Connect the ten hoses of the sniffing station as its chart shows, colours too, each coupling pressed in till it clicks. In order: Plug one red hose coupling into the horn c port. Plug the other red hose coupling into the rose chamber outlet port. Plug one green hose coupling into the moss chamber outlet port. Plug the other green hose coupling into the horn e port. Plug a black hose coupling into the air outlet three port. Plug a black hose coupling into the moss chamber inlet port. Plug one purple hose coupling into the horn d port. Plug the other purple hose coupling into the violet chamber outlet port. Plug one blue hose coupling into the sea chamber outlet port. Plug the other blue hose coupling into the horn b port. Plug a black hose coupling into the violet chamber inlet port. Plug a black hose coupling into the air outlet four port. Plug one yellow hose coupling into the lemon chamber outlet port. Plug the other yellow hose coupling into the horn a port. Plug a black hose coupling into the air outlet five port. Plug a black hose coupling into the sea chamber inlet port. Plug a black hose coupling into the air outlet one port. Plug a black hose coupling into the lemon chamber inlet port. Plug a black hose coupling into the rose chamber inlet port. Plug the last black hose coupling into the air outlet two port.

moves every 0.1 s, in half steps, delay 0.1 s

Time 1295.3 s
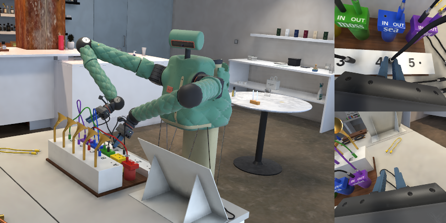C514 R390654778424545452447500585023e367548876 L436676737447578467446499584013e535580665

L502518498
L502514498
L502512498
L502506498
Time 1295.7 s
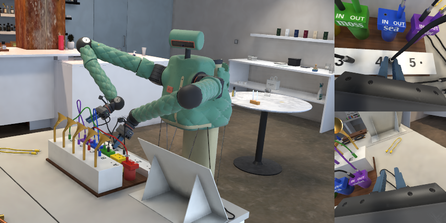C514 R390654778424545452447500585023e367548876 L436677737447578466446500584013e535582665

L502498498500500500500
L502498498500500500500
hold
hold
